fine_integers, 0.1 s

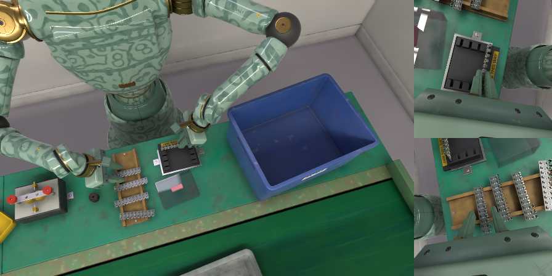R 470 -84 29, 1 50 -87, 100 -2 0, 35. L 419 137 34, 0 -46 -89, -100 -1 1, 7. Base. Camera 831 98 930, -41 13 -90, 27 96 2
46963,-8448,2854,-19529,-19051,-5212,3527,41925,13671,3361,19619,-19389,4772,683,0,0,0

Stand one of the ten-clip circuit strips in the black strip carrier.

46937,-8518,2426,-19536,-19053,-5220,3527,41861,13685,3084,19685,-19513,4642,3,-2,1,-1
